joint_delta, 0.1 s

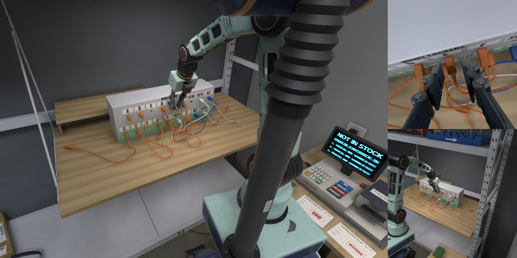R joints -13 9 2 112 -1 34 3, 540 132 143, 41 10 -91, 22 -98 -1, 30. Torso joints 324. Camera -280 349 583, 78 -29 -56, -33 -94 4

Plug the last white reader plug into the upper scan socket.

R519473497509518517466500
